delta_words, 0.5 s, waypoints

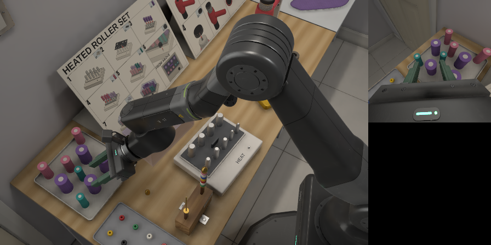R -242 844 400, -77 61 -20, -25 0 97, 48. Base. Camera 943, 0 83 56, 100 0 0

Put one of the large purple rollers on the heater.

R left 8 down 4 near 1 cw 2 tipleft 2 B500500500
